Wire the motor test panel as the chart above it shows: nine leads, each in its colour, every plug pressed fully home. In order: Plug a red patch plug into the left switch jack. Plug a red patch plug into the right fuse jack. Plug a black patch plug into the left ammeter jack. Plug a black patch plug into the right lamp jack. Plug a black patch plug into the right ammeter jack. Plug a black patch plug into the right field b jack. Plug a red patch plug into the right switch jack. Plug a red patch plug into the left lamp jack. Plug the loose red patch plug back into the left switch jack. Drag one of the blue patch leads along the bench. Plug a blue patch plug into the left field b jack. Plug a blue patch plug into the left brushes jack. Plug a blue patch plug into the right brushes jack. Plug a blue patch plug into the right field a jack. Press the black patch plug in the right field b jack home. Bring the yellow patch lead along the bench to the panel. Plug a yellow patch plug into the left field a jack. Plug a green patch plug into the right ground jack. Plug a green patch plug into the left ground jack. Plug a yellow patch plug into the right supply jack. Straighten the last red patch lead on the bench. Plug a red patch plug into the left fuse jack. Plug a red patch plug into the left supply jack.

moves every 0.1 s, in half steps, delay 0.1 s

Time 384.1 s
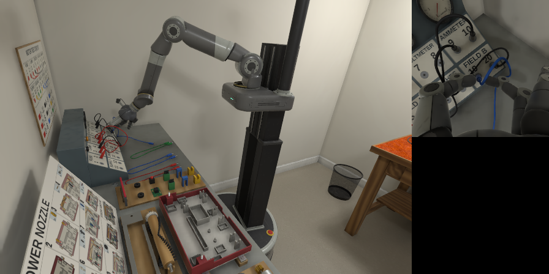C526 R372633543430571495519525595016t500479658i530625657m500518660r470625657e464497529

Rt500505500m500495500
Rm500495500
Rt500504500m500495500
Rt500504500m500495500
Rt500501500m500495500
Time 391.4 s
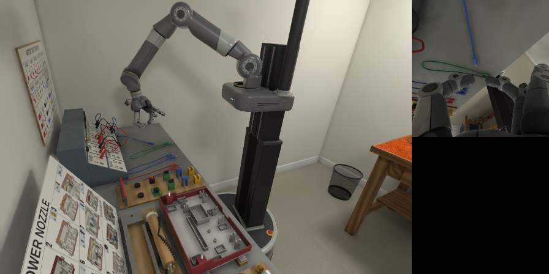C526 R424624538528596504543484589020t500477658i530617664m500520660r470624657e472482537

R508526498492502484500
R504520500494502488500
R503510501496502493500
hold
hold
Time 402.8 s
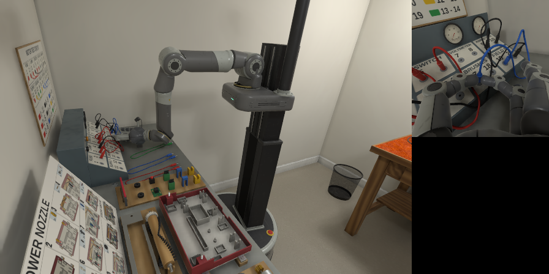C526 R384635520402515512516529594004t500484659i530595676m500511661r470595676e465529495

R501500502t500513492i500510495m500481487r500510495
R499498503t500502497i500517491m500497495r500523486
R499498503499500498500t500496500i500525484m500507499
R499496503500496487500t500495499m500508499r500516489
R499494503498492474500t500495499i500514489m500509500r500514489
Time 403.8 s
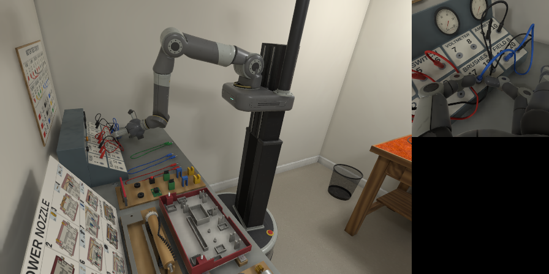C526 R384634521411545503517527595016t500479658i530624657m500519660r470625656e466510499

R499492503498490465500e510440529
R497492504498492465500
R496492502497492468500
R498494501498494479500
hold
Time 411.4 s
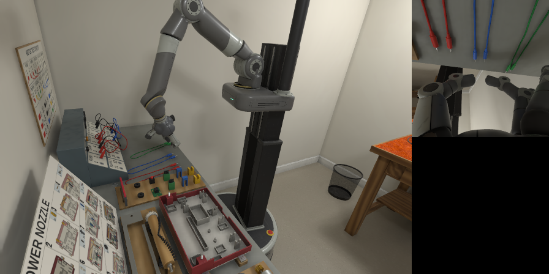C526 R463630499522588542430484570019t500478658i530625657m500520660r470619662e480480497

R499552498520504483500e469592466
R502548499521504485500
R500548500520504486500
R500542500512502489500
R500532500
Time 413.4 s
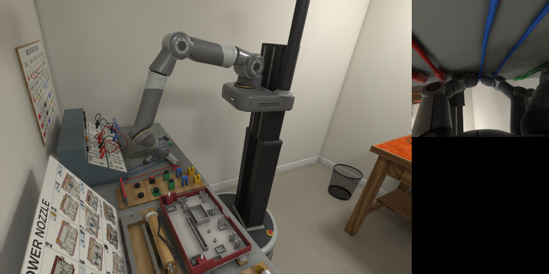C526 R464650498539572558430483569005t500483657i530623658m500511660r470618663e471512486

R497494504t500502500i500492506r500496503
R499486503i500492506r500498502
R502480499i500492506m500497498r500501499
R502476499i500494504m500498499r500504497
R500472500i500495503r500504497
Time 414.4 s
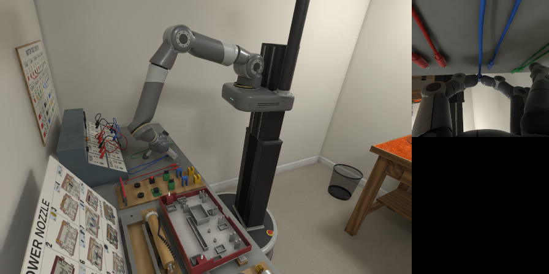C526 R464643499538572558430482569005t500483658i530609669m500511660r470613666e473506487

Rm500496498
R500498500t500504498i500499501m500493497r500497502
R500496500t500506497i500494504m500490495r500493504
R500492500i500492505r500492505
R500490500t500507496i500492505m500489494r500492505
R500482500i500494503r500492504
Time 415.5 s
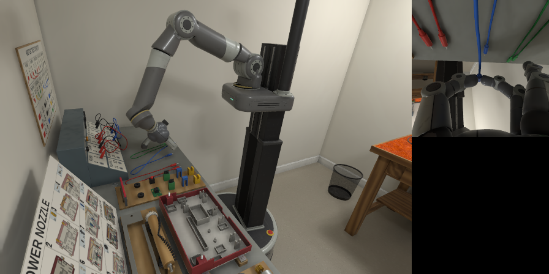C526 R463628498537575555431482570004t500483658i530598675m500511660r470596676e476494490

R484448504479514524500t500509495i500498501r500498501
R482456505479514524500t500507496m500489494
R481462507479514524500t500509495m500487492
R481466507476514523500t500507496i500499500m500489494
R481470507476514523500
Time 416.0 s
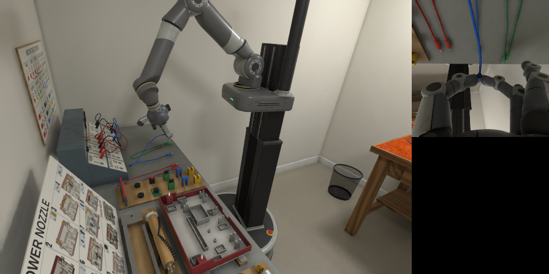C526 R458615499522591534446482582004t500483658i530596676m500511661r470594676e485471503

R480472508476514523500t500509495i500499500m500487492
R480476508477516525500t500510494m500485491
R479478511477516525500t500511493m500483489
R477480512476514523500t500513492m500481487
R475482513476514523500t500514491m500479486
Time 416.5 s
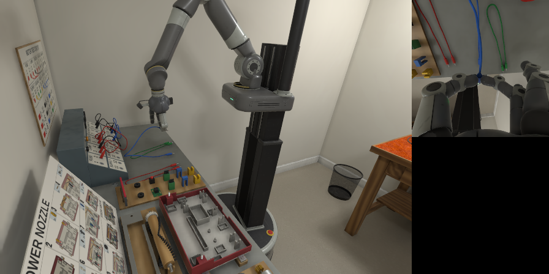C526 R451609501503599511461491592004t500483658i530595676m500511661r470594677e495457516

R473484514477516525500t500513492m500481487
R472486515477518525500t500514491m500479486
R470488515479518524500t500515491m500478485
R468490516481518525500
R466492517482518527500
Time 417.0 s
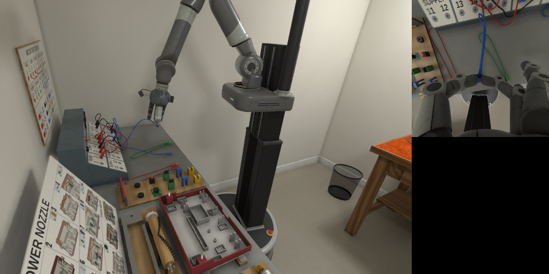C526 R442605504480598491477504597004t500484658i530595676m500511661r470594677e501451527

R464496518482520527500
R463498519484520526500
R459500521487522527500
R457504522490524528500e478514480
R457506522492524529500e472520472
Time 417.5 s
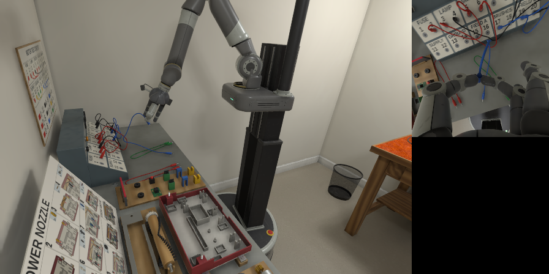C526 R431603509454587484495515599004t500484659i530595676m500511661r470594677e500451531

R455510523495522530500e464528469
R455512525497524529500
R455514525501526529500
R452518525503526528500
R451522523503524528500
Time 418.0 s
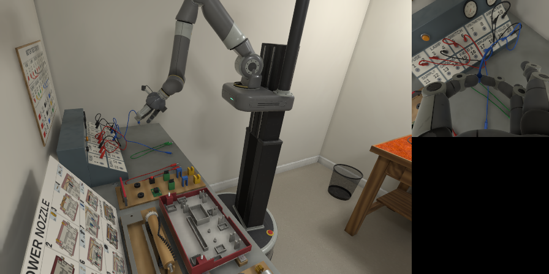C526 R418606516430571495513519597004t500484659i530595676m500511661r470594677e490459524

R452524525504524529500
R452526525506526529500
R451530523506526529500
R448534522506526529500
R448538522503526528500
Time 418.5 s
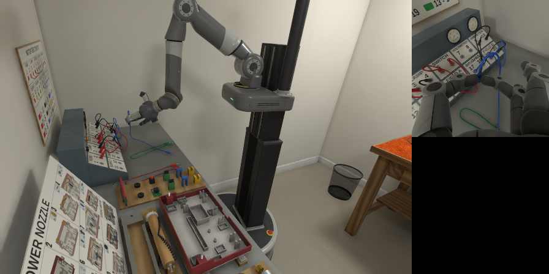C526 R404612524415550515530522593004t500484659i530595676m500511661r470594677e476477515

R446544521503528528500
R446548518502526526500
R453550513499522525500
R458548510498518521500t500515490m500476484
R467542501499512512500
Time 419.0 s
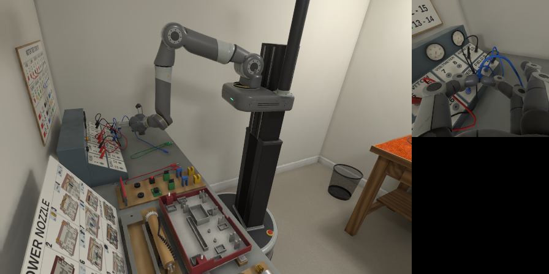C526 R389624530411529536544530584004t500484659i530595676m500511661r470594677e465503507

R475538495500504504500
R487526493
R497514495
hold
R501506493
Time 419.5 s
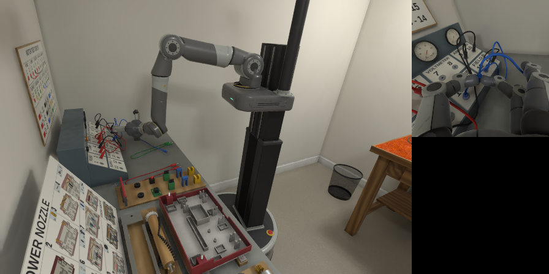C526 R384629531412525539546532583004t500484659i530595676m500511661r470594677e463514506

hold
hold
R503514492
R503524489
R501526488
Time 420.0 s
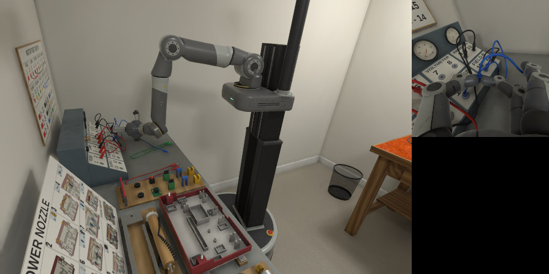C526 R385630531412525539546532583004t500484659i530595676m500511661r470594677e463515506

R499522489
R497516490
hold
hold
hold
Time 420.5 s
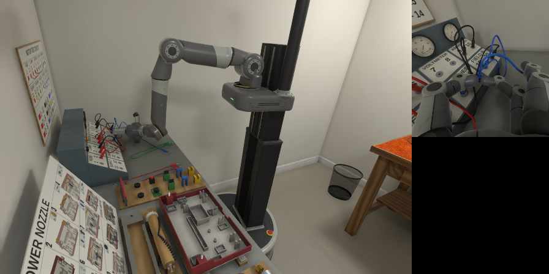C526 R384633531411525539546533583004t500484659i530595676m500511661r470594677e462518506

hold
R491508491
R482506491
R478504491
R479500495
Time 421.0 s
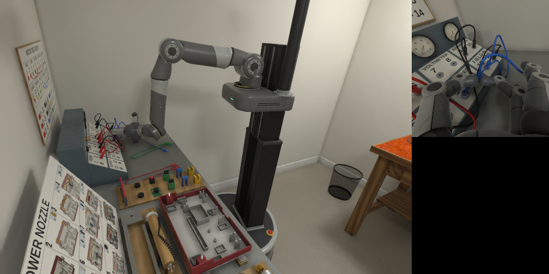C526 R382633530411526539546533583004t500484659i530595676m500511661r470594677e462518506

hold
R498502496t500514491m500478486
R498506496t500514492i500499500m500479487
R495508496t500512493m500482489r500499500
R495510496t500513492m500480487
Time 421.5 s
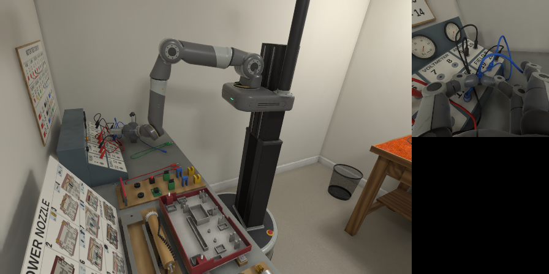C526 R380633530411526539546532583004t500484659i530594676m500511661r470594677e462519506

R495510496t500514491m500478486
R495510496t500516490i500501500m500476484r500501500
R495512494
hold
hold
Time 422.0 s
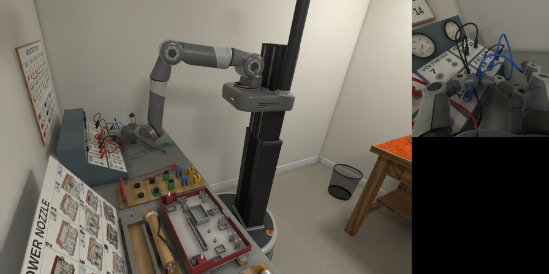C526 R379634530411525539546532583004t500484659i530595676m500511661r470594677e462520506

hold
R495510496
hold
hold
hold
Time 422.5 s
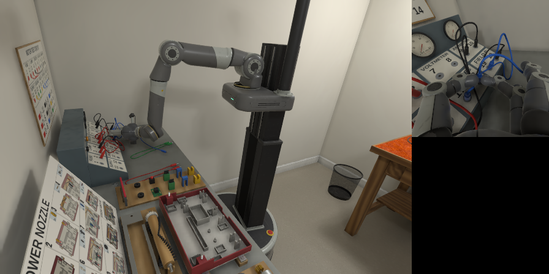C526 R379634529411525539546532583004t500484659i530595676m500511661r470594677e462520506

hold
hold
hold
R497504499
R500500504
hold
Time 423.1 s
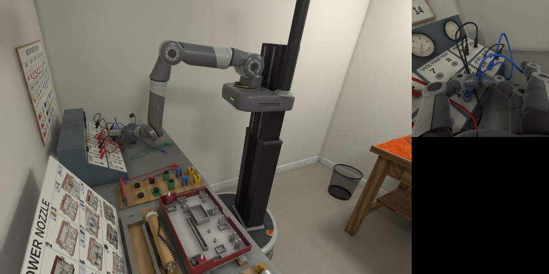C526 R379634530411526539546532583004t500484659i530595676m500511661r470594677e462520506

hold
hold
hold
R498502501
R499502503
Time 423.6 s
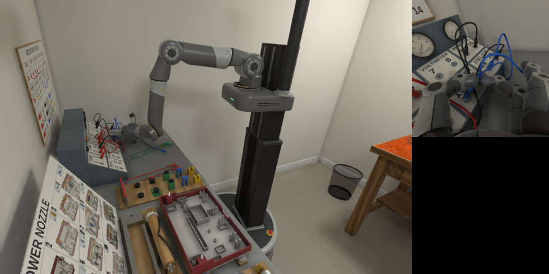C526 R379634530411526539546532583004t500484659i530595676m500511661r470594677e462520507

hold
R499502503
hold
hold
R500506504t500518488m500471479
R498508505t500519487m500470478
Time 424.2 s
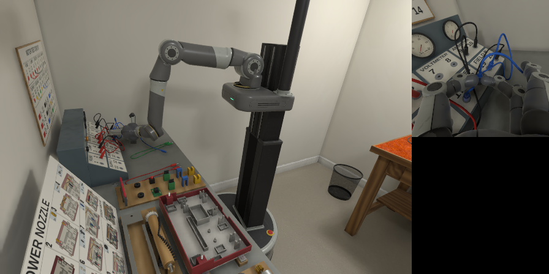C526 R379634530411526538545533583004t500484659i530595676m500511661r470594677e462520507

R498510505
R498512505t500520487
R497514504
R496514502
hold
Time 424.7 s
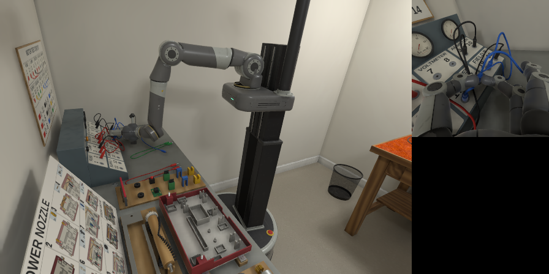C526 R379635531411525538545533583003t500485658i530595676m500512663r470594677e462521507

hold
hold
R498508501t500517489i500503499m500471478r500503498
R499506503t500508494i500514492m500484487r500515492
Rt500498499i500521488m500500495r500522487
R499506503499500498500t500495500i500521487m500506497r500518490
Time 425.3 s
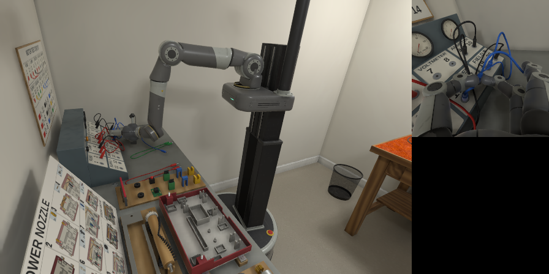C526 R379635531411526539545533583003t500485658i530598675m500512663r470597675e462521507

R500504504492496488500t500494500i500518487m500508498r500517489
R501502506484492477500t500494501i500511491m500508500r500515489
R501500506481490472500m500503501r500516488
R500498504481488472500t500497501r500515488
R500496504481488472500r500515486
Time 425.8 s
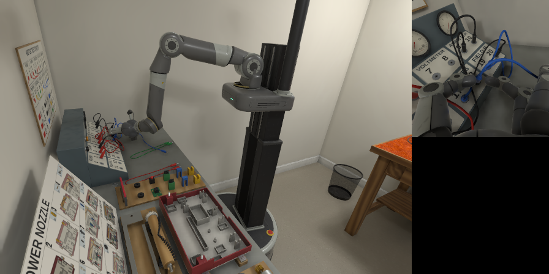C526 R379635531414541531545532583017t500479658i530623658m500519660r470616663e462511513

R498492505481488472500m500499500r500509491
R497490504483488471500r500501499
R497490504483488471500r500496504
R497492504483486471500t500501500
R496492506484486472500
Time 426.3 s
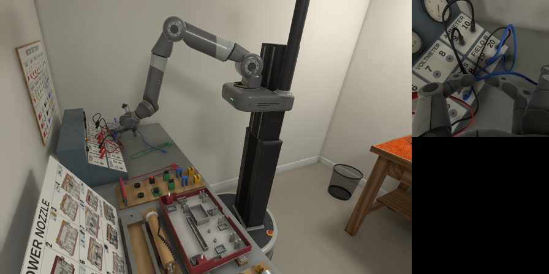C526 R379634532426566514546534582018t500478658i530624657m500518660r470628654e465496526

R496492506489492483500t500502500
hold
hold
hold
hold
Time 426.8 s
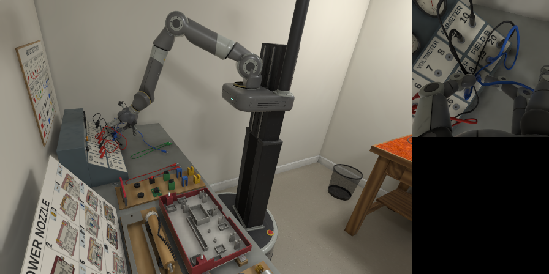C526 R379633532435576504545534583016t500479658i530624657m500518660r470625656e467492534

hold
hold
R502502499t500504500m500496500
Rt500505500m500495500
R500500500m500495500
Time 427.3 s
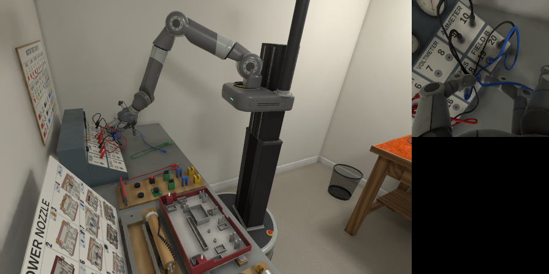C526 R379633532435576504545534583015t500480658i530624657m500518660r470625656e467492535

Rt500504500m500495500
Rt500498500m500495500
Rm500495500
Rt500504498i500499500m500494497r500498502
Rt500512493i500494505m500485490r500494505
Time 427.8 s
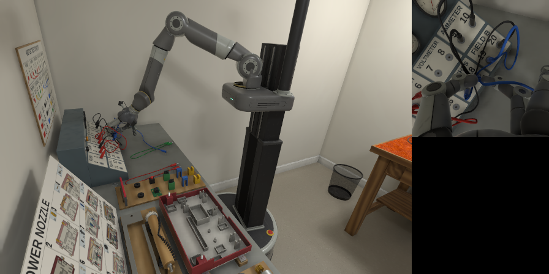C526 R379633532435576504545534583005t500482659i530624657m500511660r470625656e467492535

Rt500519489i500493506m500477483r500493506
Rt500520487i500492506m500474480r500492506
Ri500492506m500473480r500492506
Rt500520487i500492506r500492506
Ri500492505r500492505
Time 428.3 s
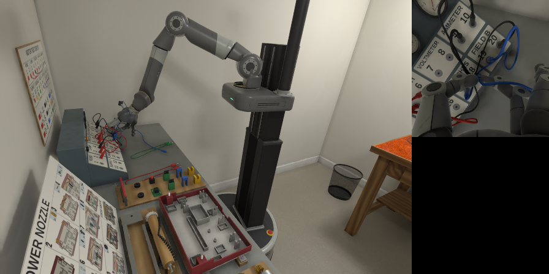C526 R379633532435575504545534583004t500483659i530615664m500510660r470616663e467492535

R498506501i500492505r500492505
R496510500t500520487i500492505m500472479r500492505
R494516496i500492505r500492505
R491520496i500492505r500492505
R491524496i500493504r500491504
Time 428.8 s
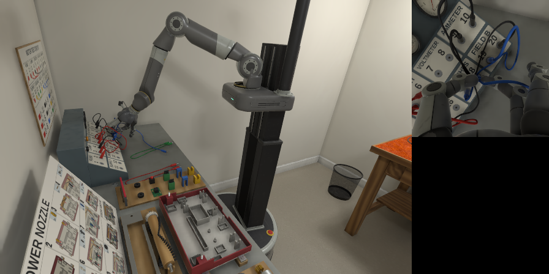C526 R378633532434575504544535583004t500484659i530604672m500511661r470605671e466492535

R489524497
Rr500495502
R492522497
hold
hold
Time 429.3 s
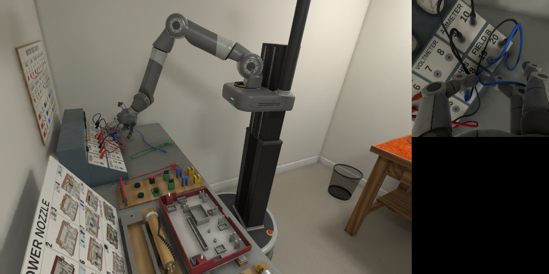C526 R378634532434575504544535583004t500484658i530597676m500511660r470595676e466494535

R497512499m500472480
R501506502t500514492i500507496m500479486r500508497
R503504501t500503497i500519488m500495495r500520489
R505500502t500495500i500521487m500508499r500522487
R512492501t500493500i500518488m500510499r500518488
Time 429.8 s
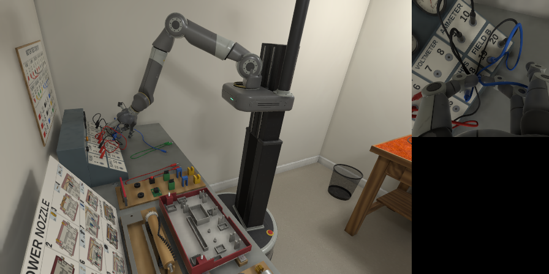C526 R378634532434575504545535583004t500483658i530608670m500511660r470607670e466493535

R521482501t500493501i500513490m500511501r500514489
R526470498t500496500m500505501
R532462497t500499500
R537456497
R538450496e531446491
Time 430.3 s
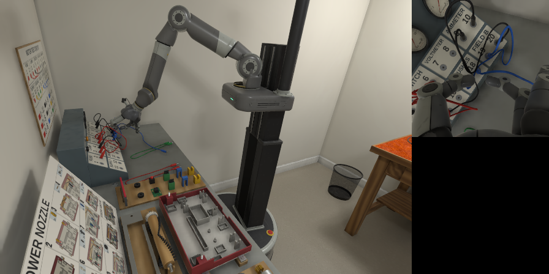C526 R385627531435575504545534583020t500477658i530624658m500521660r470624657e469486535

R538446496
R541446497
R544448502
R543452505501500497500
R542464499500500487500
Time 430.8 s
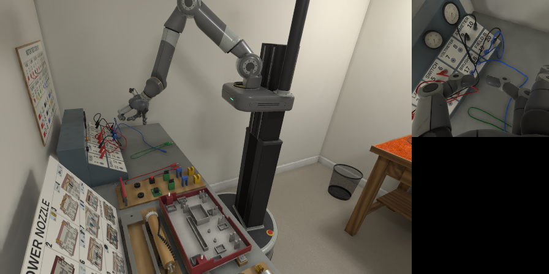C526 R397612531435576504545534583020t500478658i530624658m500521660r470625657e479471534

R539476489499500476500
R537486481498500470500
R536496477498500465500
R537502476498500465500
R538504474498500465500
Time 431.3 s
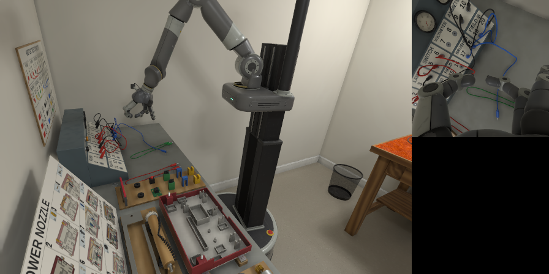C526 R408608527455589503552524582020t500478658i530624658m500521660r470625657e489461526

R541506475499498462500
R545512477499498462500
R547518478499500462500
R550522479497500463500e482522482
R554528482497498463500e477524494
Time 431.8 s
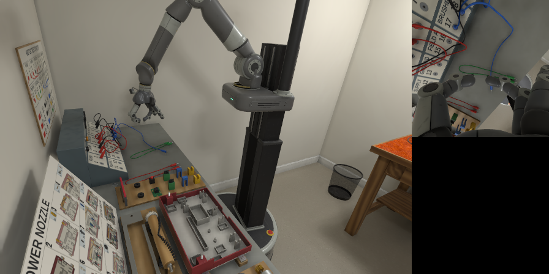C526 R422611521487599501557507582020t500478658i530624658m500521660r470625657e489462513

R557532484497498463500
R559536488497498463500
R557538493495498464500
R551540499493498465500
R546540501493498465500
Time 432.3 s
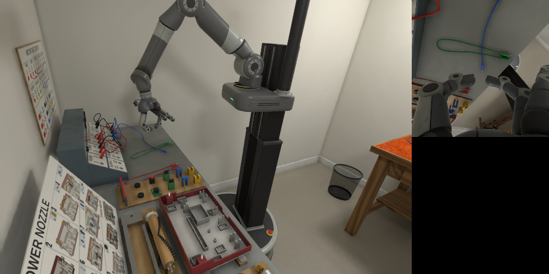C526 R439620518520598498555491583020t500478658i530624658m500521660r470625657e482471511

R535536502495498469500
R524530503496500475500
R515522503497500481500
R509518504497500486500
R503510501
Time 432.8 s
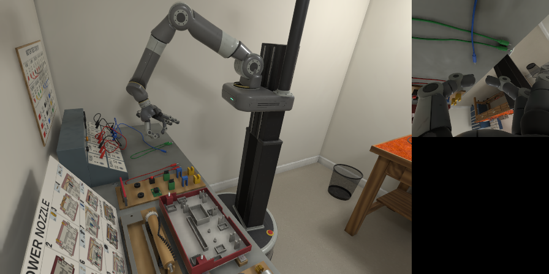C526 R447628518543590494551481584020t500478658i530624658m500521660r470625657e472484513

hold
hold
hold
R500500500499500498500
hold
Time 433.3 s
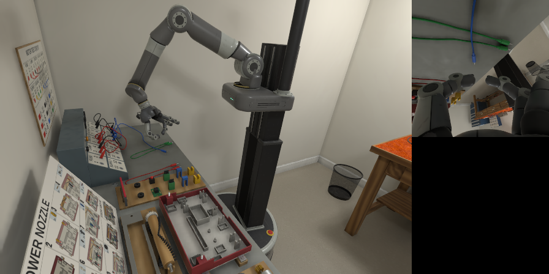C526 R447629518545589494550480584020t500478658i530624658m500521660r470625657e471486514

R502512499497500495500
R505532497493502486500
R505548497487502480500
R505552497485502476500
R507550496487504475500
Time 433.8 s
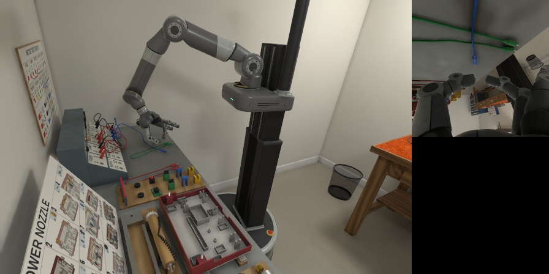C526 R448637518556582488549480585020t500478658i530624658m500521660r470625657e466496517

R508548494488504477500
R506544495489502483500
R504536498
R500528500
R500522500
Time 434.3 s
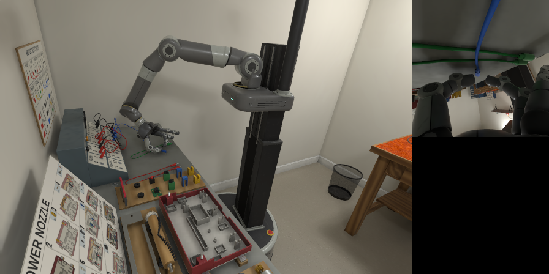C526 R450648516568571480547479586020t500478658i530624658m500521660r470625657e460517523

R500516500500500500500
R500510500
R501512502t500505500m500495500
hold
Rt500504501m500495500
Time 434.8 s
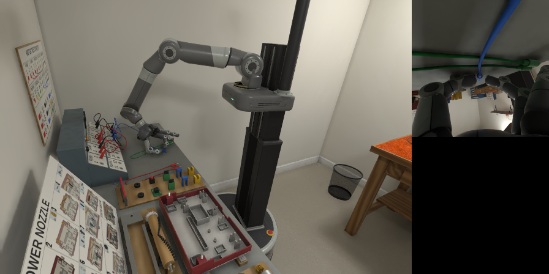C526 R449650516567572479547482586015t500481657i530624658m500519660r470625657e459520524

Rt500503501m500495500
Rt500503501m500495500
Rt500499501m500495500
Rm500495500
Rm500495500
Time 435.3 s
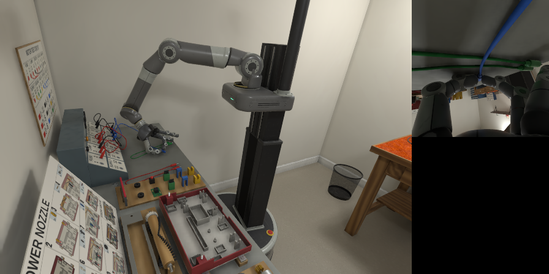C526 R449650515566572479547482586005t500483657i530624658m500512660r470625657e459520524

Rt500501500m500499499r500499501
Rt500503499i500497502m500497497r500494505
R503504505i500493506r500493506
R504496507t500504500i500491507m500496498r500493506
R503488505i500494505r500492506
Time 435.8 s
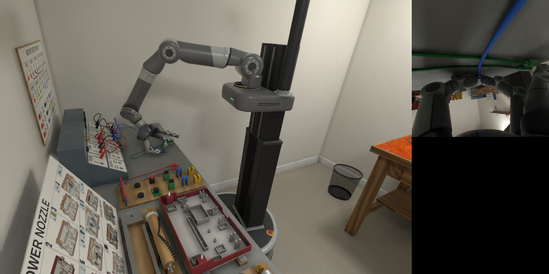C526 R449650516567572480547481586005t500482657i530618663m500511660r470619661e459520523

R501480502t500503499r500492506
R500476500t500502499i500501499m500497498
R502472499i500503497r500495503
R500476500i500504497r500498501
hold
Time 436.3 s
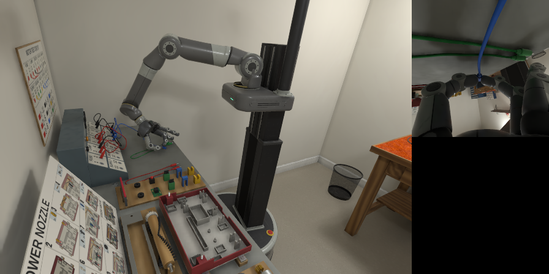C526 R450644516567571480547480586005t500483658i530610669m500511660r470610668e460515523

hold
hold
hold
hold
R501500497
Re501496506
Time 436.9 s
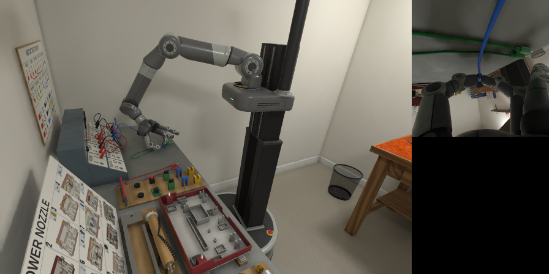C526 R450644516567571480547479586005t500483658i530615666m500511660r470610668e460514523

hold
hold
R500498500t500503498i500502498m500496498r500501499
R500496500t500505497i500501499m500493496r500498501
R500492500t500506496i500498501m500490494r500494504
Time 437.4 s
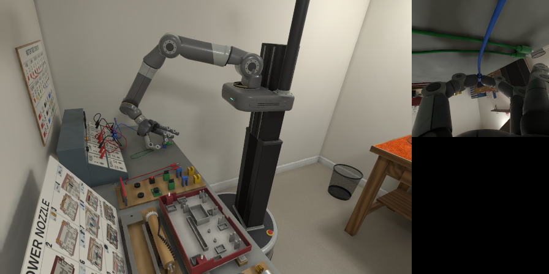C526 R450643516567571480547479586005t500483658i530614666m500511660r470610668e460514523

R500488500i500498502r500492505
R500480500t500507496i500498501m500489494r500492505
R498472501501500502500i500499500r500493504
R492462497499498512500i500498501r500494503
R483454493498494523500i500494503
